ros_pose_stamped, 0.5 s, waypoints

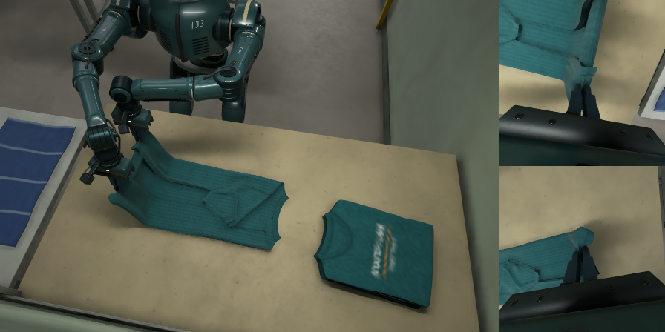R 660 -57 999, 23 0 -97, 0 -100 0, 7. L 477 -61 999, 14 1 -99, 0 -100 -1, 5. Base. Camera 1000 416 1934, -47 -9 -88, -21 98 1
right_pose: {position: {x: 0.6602, y: -0.0573, z: 0.9985}, orientation: {x: -0.993, y: 0.002, z: -0.117, w: 0.001}}
right_gripper: {position: 0.0068}
left_pose: {position: {x: 0.4769, y: -0.0614, z: 0.9994}, orientation: {x: -0.998, y: 0.002, z: -0.068, w: 0.004}}
left_gripper: {position: 0.0050}
base: {forward: 0.0000, left: 0.0000, turn_left: 0.000}

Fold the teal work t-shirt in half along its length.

right_pose: {position: {x: 0.6605, y: -0.0568, z: 0.9987}, orientation: {x: -0.994, y: 0.002, z: -0.114, w: -0.001}}
right_gripper: {position: 0.0066}
left_pose: {position: {x: 0.4766, y: -0.0611, z: 0.9989}, orientation: {x: -0.998, y: 0.004, z: -0.069, w: 0.003}}
left_gripper: {position: 0.0000}
base: {forward: 0.0000, left: 0.0638, turn_left: 0.001}
